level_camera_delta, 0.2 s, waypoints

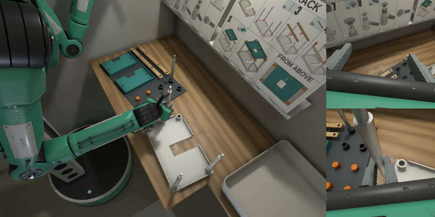R 63 687 479, 46 59 66, 82 -1 -57, 15. L -62 377 869, 88 48 3, 0 6 -100, 110. Base. Camera 1610, 5 83 55, 100 -6 0

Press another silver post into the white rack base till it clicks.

R532506498500500500486 L500500500 B500500500
